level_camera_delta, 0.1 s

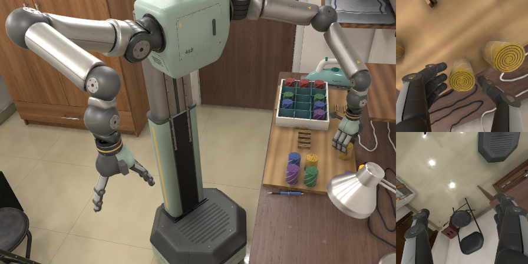R -246 693 656, 0 100 0, 77 0 64, 126, tips 0 -75 145, 23 74 147, 0 74 147, -23 74 147. L 556 1034 1179, 1 100 0, 81 0 59, 59, tips 0 40 145, 23 -37 147, 0 -37 146, -23 -37 147. Base. Camera 1880, -4 61 79, 100 7 0

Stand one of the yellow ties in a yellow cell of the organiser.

R500500500 L500500500500500500490t500494500i500506500m500506500r500506500 B500500500
